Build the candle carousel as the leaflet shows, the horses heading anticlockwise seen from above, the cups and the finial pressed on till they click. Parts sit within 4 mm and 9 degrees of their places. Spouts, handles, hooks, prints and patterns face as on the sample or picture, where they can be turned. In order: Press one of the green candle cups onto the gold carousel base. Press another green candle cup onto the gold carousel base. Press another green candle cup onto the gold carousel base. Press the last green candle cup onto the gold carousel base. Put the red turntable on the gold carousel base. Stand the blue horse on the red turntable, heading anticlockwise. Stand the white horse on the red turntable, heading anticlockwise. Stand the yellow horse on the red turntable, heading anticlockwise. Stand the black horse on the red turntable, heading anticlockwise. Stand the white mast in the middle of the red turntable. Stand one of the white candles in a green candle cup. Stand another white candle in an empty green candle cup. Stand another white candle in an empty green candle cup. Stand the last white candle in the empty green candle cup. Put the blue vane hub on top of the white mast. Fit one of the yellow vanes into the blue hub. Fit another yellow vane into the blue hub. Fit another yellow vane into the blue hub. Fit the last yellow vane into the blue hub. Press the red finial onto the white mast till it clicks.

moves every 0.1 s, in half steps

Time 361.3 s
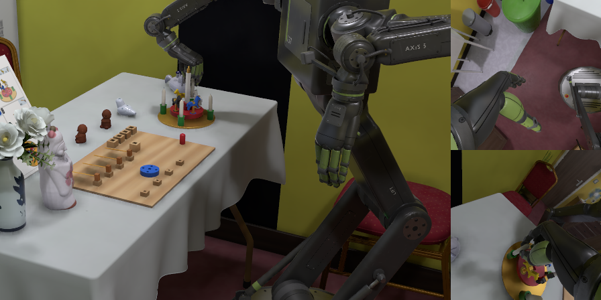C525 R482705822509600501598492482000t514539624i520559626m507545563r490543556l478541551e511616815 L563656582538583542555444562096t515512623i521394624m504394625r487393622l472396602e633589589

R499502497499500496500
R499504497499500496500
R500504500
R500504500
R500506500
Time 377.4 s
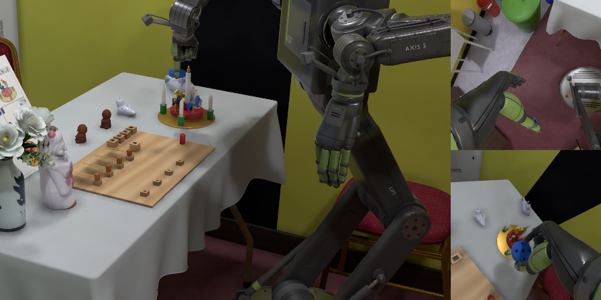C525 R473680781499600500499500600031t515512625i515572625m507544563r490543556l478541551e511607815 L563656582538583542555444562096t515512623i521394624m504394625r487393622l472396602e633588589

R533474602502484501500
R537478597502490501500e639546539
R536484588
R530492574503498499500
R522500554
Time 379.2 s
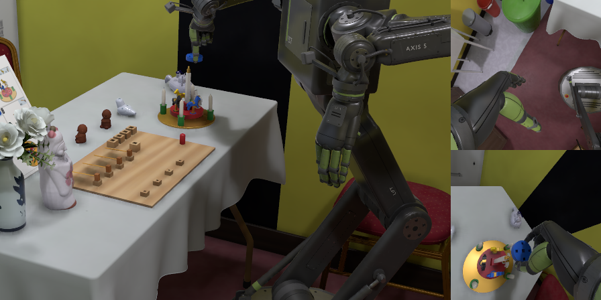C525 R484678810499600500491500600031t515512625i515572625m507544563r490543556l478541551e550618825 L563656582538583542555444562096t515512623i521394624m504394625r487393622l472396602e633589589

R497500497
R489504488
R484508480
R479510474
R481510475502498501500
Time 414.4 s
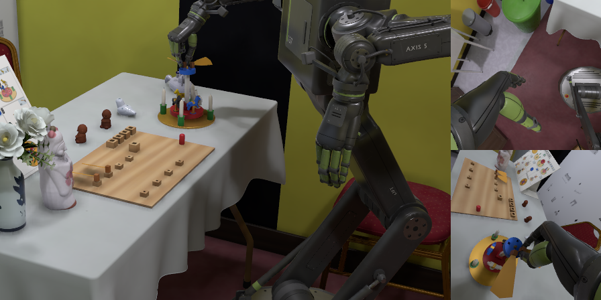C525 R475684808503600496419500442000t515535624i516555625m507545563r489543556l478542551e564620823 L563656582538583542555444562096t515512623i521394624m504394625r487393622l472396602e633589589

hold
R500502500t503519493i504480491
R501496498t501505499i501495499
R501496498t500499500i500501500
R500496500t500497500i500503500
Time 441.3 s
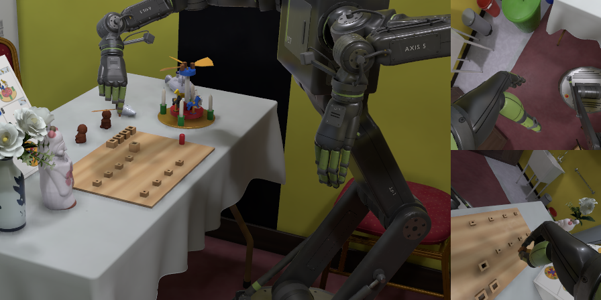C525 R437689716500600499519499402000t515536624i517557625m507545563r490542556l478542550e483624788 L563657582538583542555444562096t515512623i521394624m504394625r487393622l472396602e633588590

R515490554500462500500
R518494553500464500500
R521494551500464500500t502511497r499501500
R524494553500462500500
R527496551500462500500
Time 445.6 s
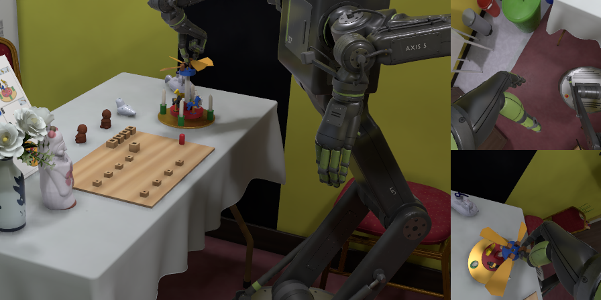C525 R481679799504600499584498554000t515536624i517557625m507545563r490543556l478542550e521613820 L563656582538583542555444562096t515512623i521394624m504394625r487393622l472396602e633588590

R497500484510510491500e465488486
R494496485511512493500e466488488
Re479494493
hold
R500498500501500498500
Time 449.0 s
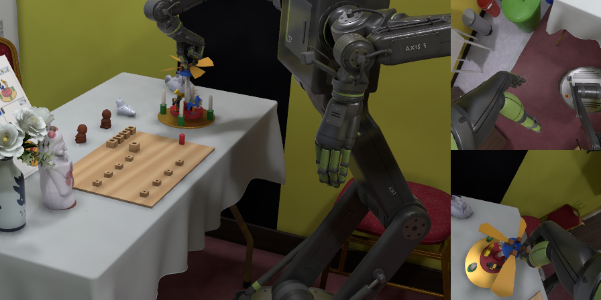C525 R481683797507600504587492548000t515536624i516556625m507545563r490543556l478541551e515612817 L563656582538583542555444562096t515512623i521394624m504394625r487393622l472396602e633588589

R508504501503506510500t503528487i506472485
R508504501501506509500t503528487m499500500
R504504499l500501500
Rt504528487
R500504500502500501500
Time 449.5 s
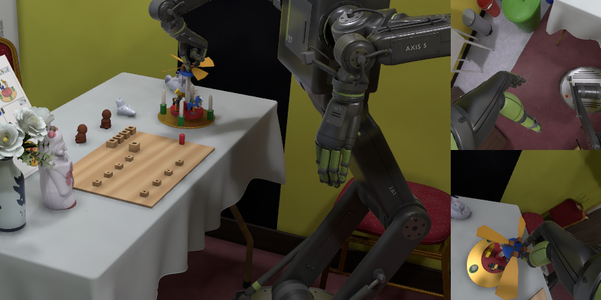C525 R483684798502600505589496545000t514536624i516556625m506545563r489543556l478542551e518612819 L563656582538583542555444562096t515512623i521394624m504394625r487393622l472396602e633588589

R498504499
R500504500500500500500
R499504502
R499504502
R500504500
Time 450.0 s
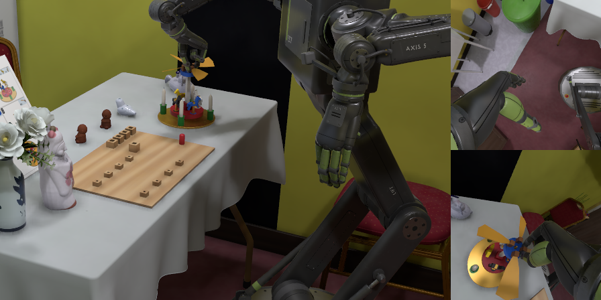C525 R482684798502600506589496545000t514536624i516556625m506545563r489543556l478542551e517612819 L563656582538583542555444562096t515512623i521394624m504394625r487393622l472396602e633588589

R500506500
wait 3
R499506502t506528487
R499506504
R499508504
hold
hold
R499506504
hold
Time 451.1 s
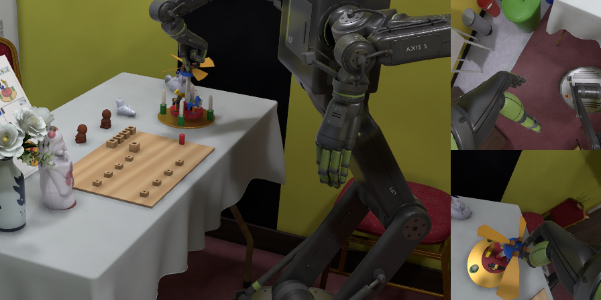C525 R483685798501600506589496545000t514536624i516556624m506545563r489543556l478542551e517612819 L563657582538583542555444562096t515512623i521394624m504394625r487393622l472396602e633588589

R499508502
R499508502
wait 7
R499500504t503516494i503484494
R499494504t500502500i500498500
R499494502t500498500i500502500
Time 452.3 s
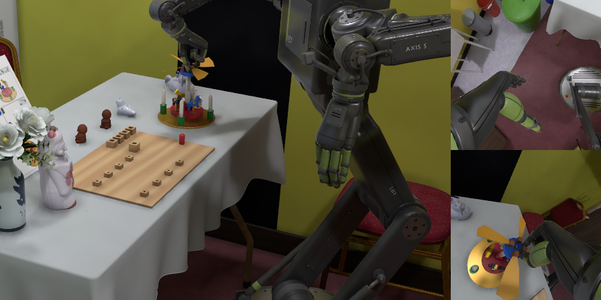C525 R483684798502600506589496545000t514536624i516557625m506545563r489543556l478542551e518612819 L563656582538583542555444562096t515512623i521394624m504394625r487393622l472396602e633588589

R498494499t500496500i499503500
R499490497t500491500i499509500m500500502r500499502l500499501
R499484497t501484500i499517500r500498503l500498503
R500474500t501488500i500513500m500499507r501497504l501498506
R500466500i500507500m500499504r500499507l501499504
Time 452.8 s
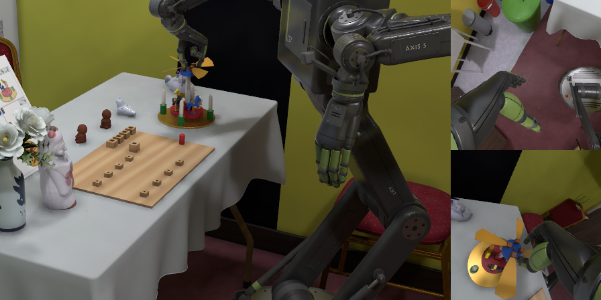C525 R483681798502600506589496545023t515521624i515572625m506544567r490541559l478540554e519612819 L563656582538583542555444562096t515512623i521394624m504394625r487393622l472396602e633588589

R499466491m500500506
R499468485500502500500m500500505l500500502e494484498 Le500502500
R500468470500506500500r500500502e486478491
R498464451500512500500l500500502e477476488
R497474434498520499500i500501500e462478481
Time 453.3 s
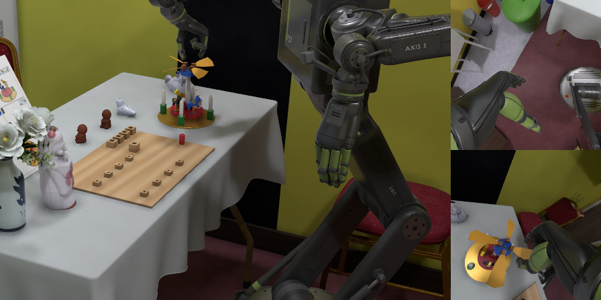C525 R483672792502600506591496541025t515519624i515574625m506543574r490541566l478540558e517608818 L563656582538583541555444562096t515512623i521394624m504394625r487393622l472396602e633589589

R495490422498526499500
R492506417497532501500
R489526420496534501500l501499501
R489540427496534501500
R489550433497534501500
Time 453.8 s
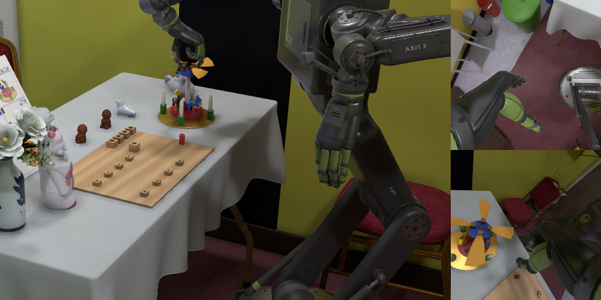C525 R481675771503600504599497514025t515519624i515575625m506544574r490540566l479539560e504604811 L563656582538583542555444562096t515512623i521394624m504394625r487393622l472396602e633589589

R492558438497536503500
R493564441495536502500
R495568446495534502500
R495570452497534503500
R496572456497532503500
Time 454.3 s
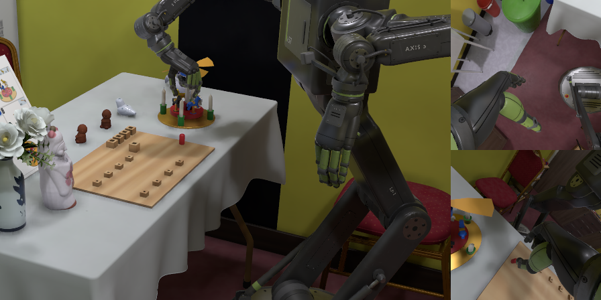C525 R480692755502600501598498482025t515519624i515575625m506544574r490540566l479539560e495609804 L563656582538583542555444562096t515512623i521394624m504394625r487393622l472396602e633589589

R499574460497530503500
R500570468497524501500
R501562479499516502500
R500548487
R500532494499502502500
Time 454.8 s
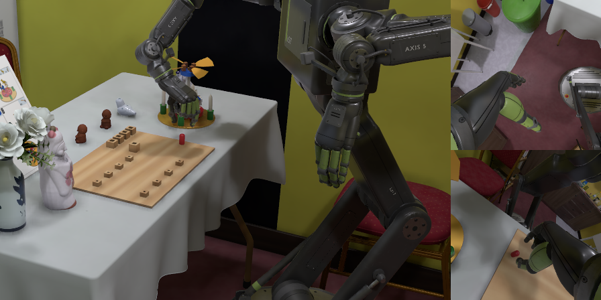C525 R479710747501600500593499464025t515519624i515575625m506544574r490540566l479539560e490617799 L563656582538583542555444562096t515512623i521394624m504394625r487393622l472396602e633589589

R501516498
hold
hold
R500500500
hold
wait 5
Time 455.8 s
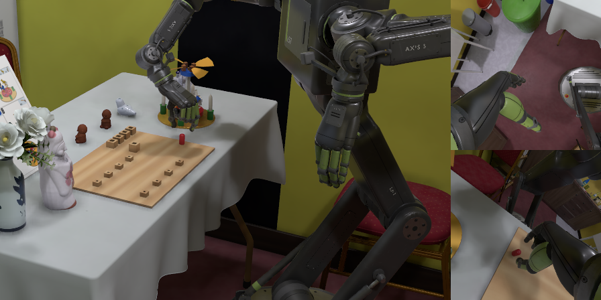C525 R479712747501600500593499464025t515519624i515575625m506544574r490540566l479539560e490618798 L563656582538583542555444562096t515512623i521394624m504394625r487393622l472396602e633589589

R500510500t500504500i500496500
R498522499498500499500
R498528499t500504500i500496500
R498530499t500503500i500496500
R500522500t500503500i500496500
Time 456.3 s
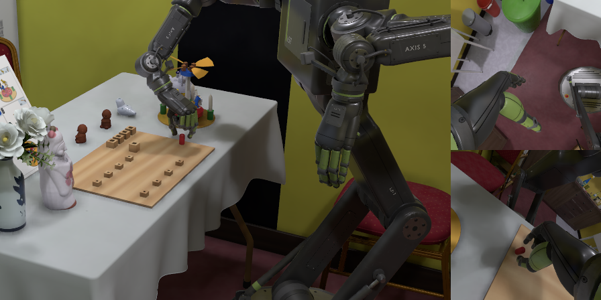C525 R479719747501600499593499464018t515524624i516569625m506544574r490540566l479539560e489621796 L563656582538583542555444562096t515512623i521394624m504394625r487393622l472396602e633589589

R500512500t500503500i500495500
Rt500503500i500495500
R499500502t500503500i500495500
Rt500503500i500495500
Rt500498500i500495500
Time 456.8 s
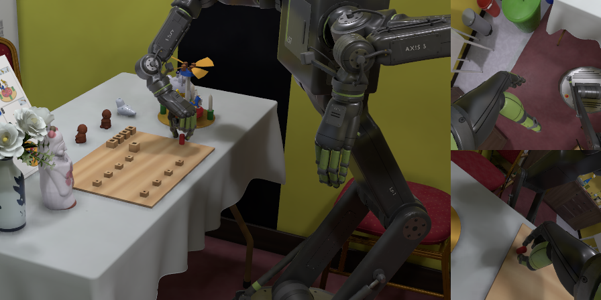C525 R479720747501600499593499464010t515528624i516562626m506544574r490540566l479539560e488622795 L563656582538583542555444562096t515512623i521394624m504394625r487393622l472396602e633589589

Ri500495500
Ri500495500
Ri501495500
Ri501494500
Ri501494500
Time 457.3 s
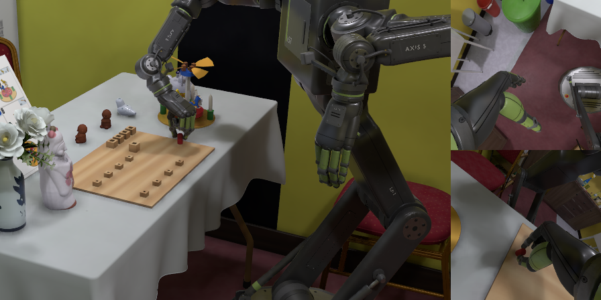C525 R479720747501600499593499464010t515525624i517555626m506544574r490540566l479539560e488622795 L563656582538583542555444562096t515512623i521394624m504394625r487393622l472396602e633589589

Rt500504500i500496499
Rt501511498i501492496m500500498r500500498l500500498
Rt501516497i502488495m500500497r500500497l501500497
Rt501516496i502487494m500500497r500500497
Ri502486494m500500497r500500497l501501497
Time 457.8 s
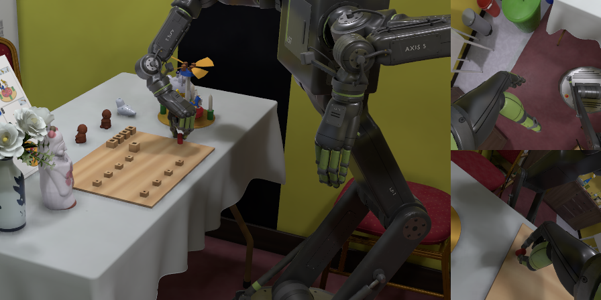C525 R479720747501600499593499464006t515527624i516553625m506544571r490540563l479539557e488622796 L563656582538583542555444562096t515512623i521394624m504394625r487393622l472396602e633589589

Rm500500497r500500497
Rt502517496i503484494m500500497r500500497l500500498
R500498500t502519495i503482493m500500497r500500497l500500498
R500494500i503481492m500500497l500500498
R500490500i501481491m500500497r500501497l500501498
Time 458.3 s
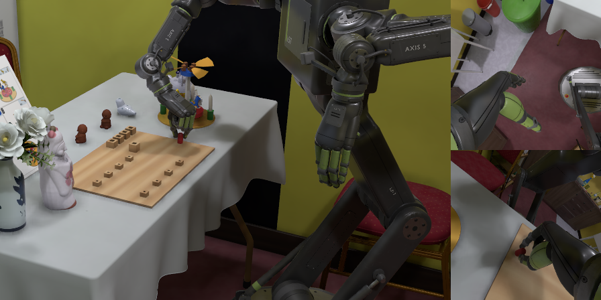C525 R479719747501600499593499464004t512529624i521553626m506544566r490540559l479540553e488622796 L563656582538583542555444562096t515512623i521394624m504394625r487393622l472396602e633589589

R502484501t505518495i499481491m500500497l500501498e502488505
R502478501t507518495m500501498e504484508
R500474500e504480508
R499468502t507519494i502482492m500501499r500501499l500501499
R501460503
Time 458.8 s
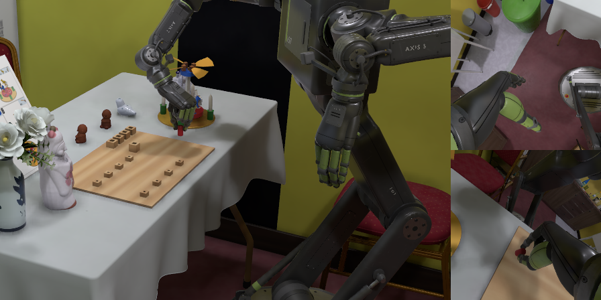C525 R479712747501600499593499464006t515528624i519553626m506545563r490542557l478541551e489618797 L563656582538583542555444562096t515512623i521394624m504394625r487393622l472396602e633589589

R502454505500504500500
R501448509500506500500r499502499
R502444520500514500500
R504442531500524500500
R506446538500532500500
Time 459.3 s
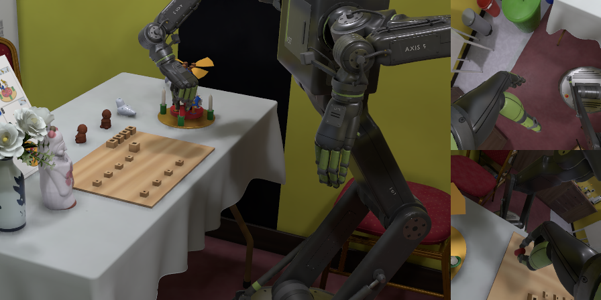C525 R480698752500600499587500451006t515528624i521553626m506545563r490543556l478542551e498612806 L563656582538583542555444562096t515512623i521394624m504394625r487393622l472396602e633589589

R505454540500536500500
R504460539500538500500t506519494
R504462539500538500500
R502462539500536500500
R501460540500536500500
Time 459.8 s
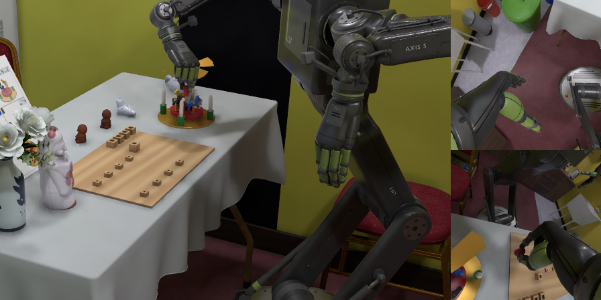C525 R480687763499600499565500424006t516528624i521553626m506545563r490543556l478542551e516611818 L563656582538583542555444562096t515512623i521394624m504394625r487393622l472396602e633589589

R500460538500538500500
R498460537500538500500
R497460539500536500500
R495460539500536500500t506519494i499481491
R495460539502538501500
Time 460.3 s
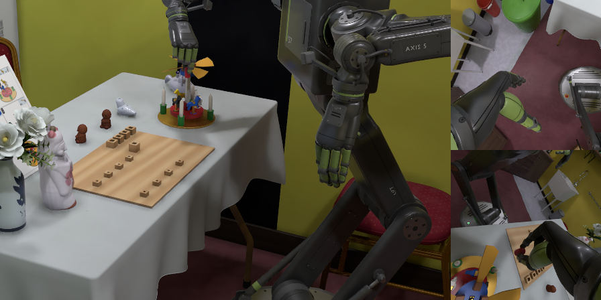C525 R479676773499600499535500406006t518528624i518553626m506545563r490543556l478542551e533614823 L563656582538583542555444562096t515512623i521394624m504394625r487393622l472396602e633589589

R493462538502538501500
R494466542500536500500i503484493e549522504
R495470547500536500500t500519494
R496478549502536501500
R499484552503536499500t498518495i503482493
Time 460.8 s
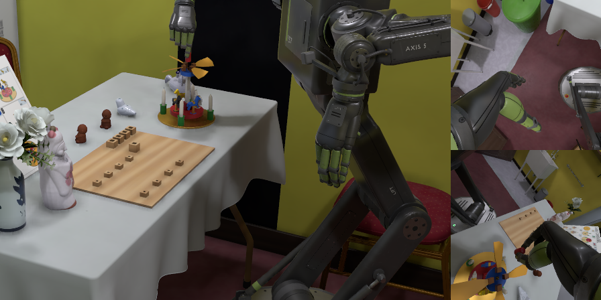C525 R478668786498600501501501400006t521528624i517554626m506545563r490543556l478542551e547619825 L563656582538583542555444562096t515512623i521394624m504394625r487393622l472396602e633589589

R500492557503536499500
R500500561502532501500i502481492
R501512553500524500500i498479490
R500520542500514500500e518510498
R500522525502506501500i503483492e507510498
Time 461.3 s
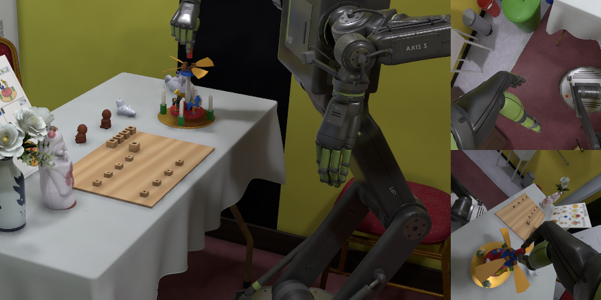C525 R479671800498600501479501402006t518528625i517553626m506545563r490543556l478542551e555621824 L563656582538583542555444562096t515512623i521394624m504394625r487393622l472396602e633589589

R499520510502502501500
R497514501
hold
R499498497500500500500
R498498499
hold
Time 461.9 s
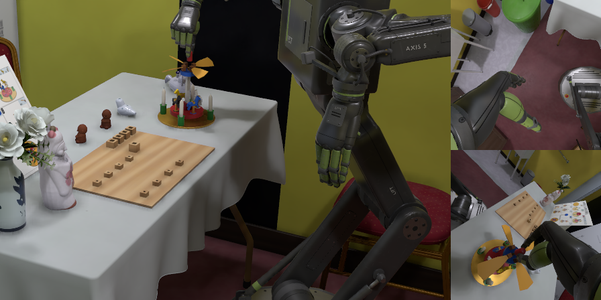C525 R479673801498600502478501402006t518528624i517553625m506545563r490543556l478542551e555622824 L563656582538583542555444562096t515512623i521394624m504394625r487393622l472396602e633589589

hold
hold
Rt501519494i503482493
hold
hold
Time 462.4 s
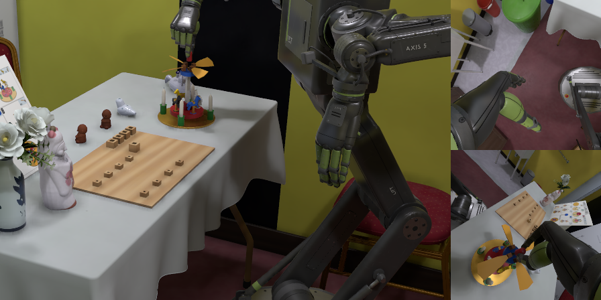C525 R479673801498600502478501402006t518528624i516554626m506545563r490543556l478542551e555622824 L563656582538583542555444562096t515512623i521394624m504394625r487393622l472396602e633589589

R499504497503500503500
R499512496506500506500t500518494i504481492
R500516494508500507500
R500514494508500507500
R499510496
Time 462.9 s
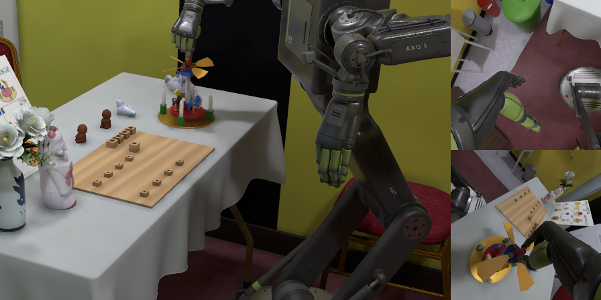C525 R479676800493599507478506403006t517529624i516554626m506545563r490543556l478542551e558622824 L563656582538583541555444562096t515512623i521394624m504394625r487393622l472396602e633589589

R499504497501500503500
hold
hold
hold
Rt500518495
hold
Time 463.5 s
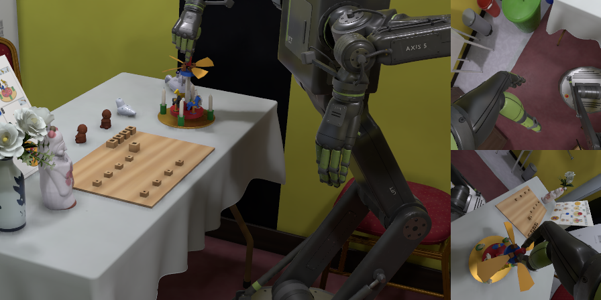C525 R479677800492599508478506403006t516529624i516554626m506545563r490543556l478542551e558622824 L563656582538583542555444562096t515512623i521394624m504394625r487393622l472396602e633589589

hold
hold
R498500499
R497502501496500499500
R497506503494500498500
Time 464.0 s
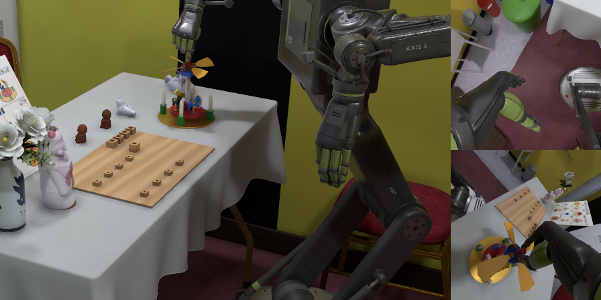C525 R479677800492600506478504403006t515528624i516554626m506545563r490543556l478542551e558622824 L563656582538583542555444562096t515512623i521394624m504394625r487393622l472396602e633589589

R497508501496500499500
R498508499498500499500
R498508499
R498498499
R498498499
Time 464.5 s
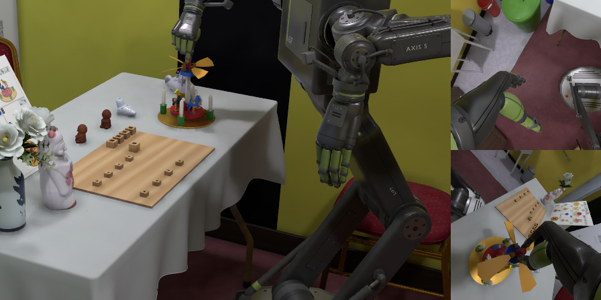C525 R479678800493600504478503403006t515528624i516554626m506545563r490543556l478542551e557622824 L563656582538583542555444562096t515512623i521394624m504394625r487393622l472396602e633589589

hold
hold
hold
hold
hold
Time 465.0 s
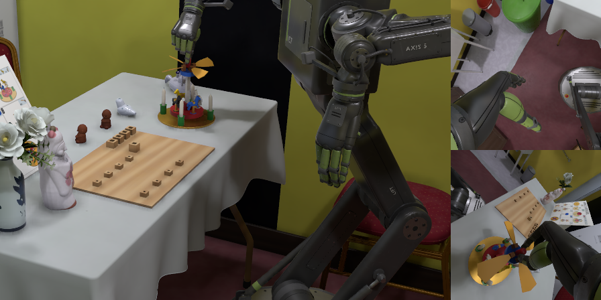C525 R479678800493600504478503403006t515528624i516554626m506545563r490543556l478542551e557622824 L563656582538583542555444562096t515512623i521394624m504394625r487393622l472396602e633589589

R498496499
R498494499
R496494499494500492500
R494496498491500484500
R494498498494500487500
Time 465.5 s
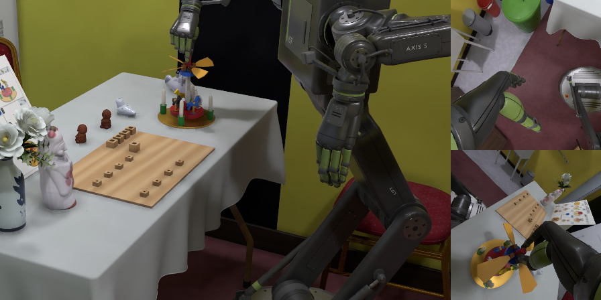C525 R478677800500600500478500402006t515528624i516554626m506545563r490543556l478542551e554621824 L563656582538583542555444562096t515512623i521394624m504394625r487393622l472396602e633589589

hold
hold
hold
hold
hold
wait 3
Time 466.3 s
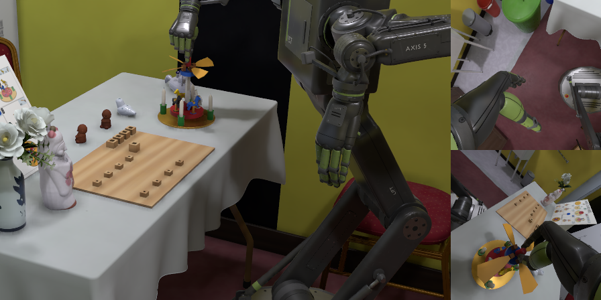C525 R478677800500600500478500402006t515528624i516554626m506545563r490543556l478542551e553621825 L563656582538583542555444562096t515512623i521394624m504394625r487393622l472396602e633589589

hold
R498502499503500499500
R498504499
R498506499503500499500
R498506499
R498508499
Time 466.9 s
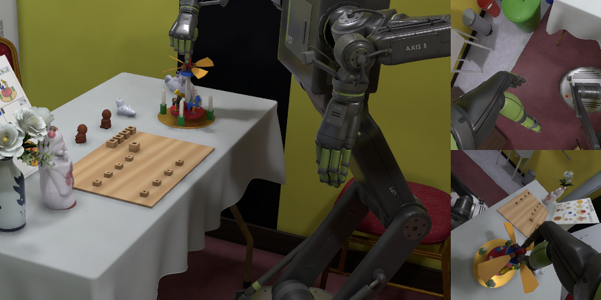C525 R478679800501600502478502403006t515528624i516554626m506545563r490543556l478542551e553620825 L563656582538583542555444562096t515512623i521394624m504394625r487393622l472396602e633589589

R499508502
R499506504
R498506506
R499510504
R498498499
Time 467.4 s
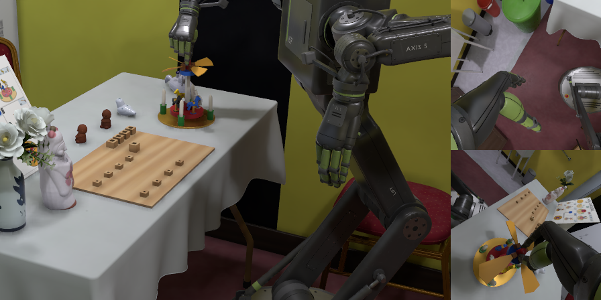C525 R478680801501600502478502403006t513528624i516554626m506545563r490543556l478542551e552620825 L563656582538583542555444562096t515512623i521394624m504394625r487393622l472396602e633589589

Rt504518494i503482492
hold
hold
Rt506518495
hold
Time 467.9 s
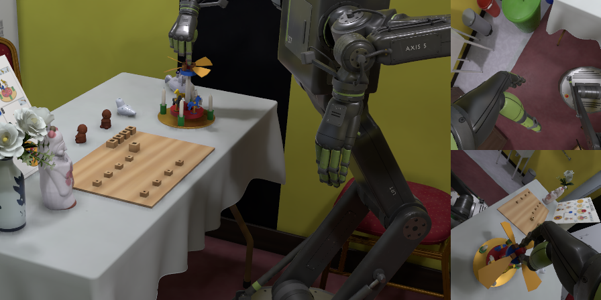C525 R478680801501600502478502403004t513530624i523553626m506545563r490543556l478542551e552620825 L563656582538583542555444562096t515512623i521394624m504394625r487393622l472396602e633589589

Rt508518495i497482492
hold
hold
Ri503482492
hold
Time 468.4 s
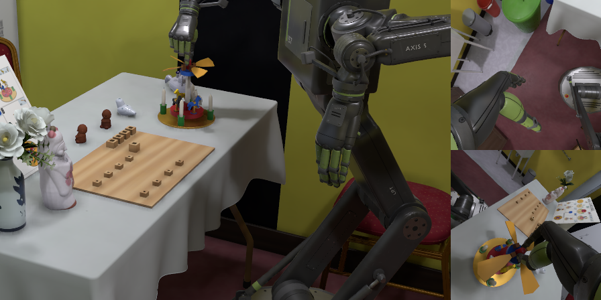C525 R478680801501600502478502403006t518529624i519554626m506545563r490543556l478542551e552620825 L563656582538583541555444562096t515512623i521394624m504394625r487393622l472396602e633589589

Rt501510498i499489496
Rt502501500i490500500
Rt503497500i491503500
Rt502496499i497503499
Rt500492500i498513499m500499502r500499502l500499501
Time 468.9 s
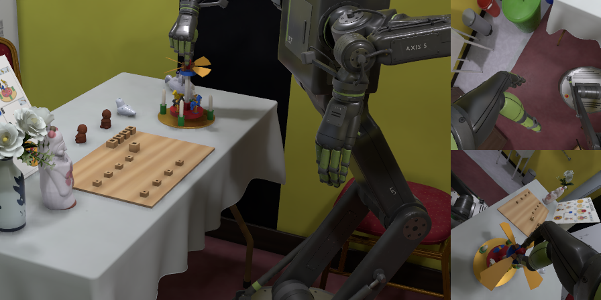C525 R478680801501600502478502403010t518526624i517556626m506545563r490543556l478542551e553620825 L563656582538583542555444562096t515512623i521394624m504394625r487393622l472396602e633589589

Rt499493500i498515499m500500502r500498504l500499504
Rt498498500i498510499m500499507r501497505l500499503
Rt498505500i499502500m500499504r500499506l501499505
R500498500m500498505
R500496500t499504500i500498500m500499504r500501503l500500503
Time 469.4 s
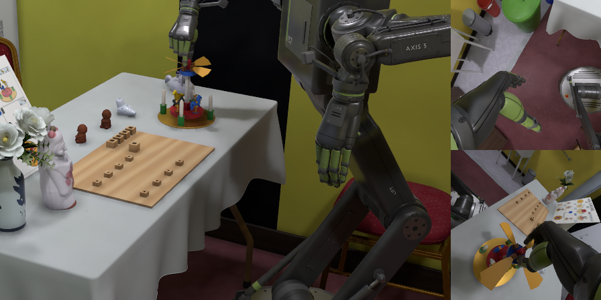C525 R478680801501600502478502403018t516523624i515569625m506543568r490541562l478540556e553620825 L563656582538583542555444562096t515512623i521394624m504394625r487393622l472396602e633589589

R498490499r500500502l500500502
R498480499497500501500m500500502
R499476497t500501500i500499500m500501502r500499501
R498476499497500501500r500499501l501500501
R500484500497500501500
